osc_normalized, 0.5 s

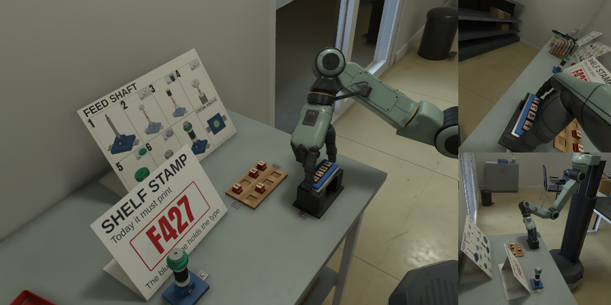R 592 53 97, -20 7 -98, 40 92 -1, 67, tips 20 -2 149, 20 114 150, 8 54 76, -14 51 68. Camera 584 774 749, 25 -73 -64, -96 -27 -7

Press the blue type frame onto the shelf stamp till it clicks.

[0.000, -0.004, -0.062, 0.000, 0.000, 0.000, 0.10, 0.013, 0.057, -0.016, 0.008, -0.056, -0.017, 0.000, 0.000, 0.000, 0.000, 0.000, 0.000]
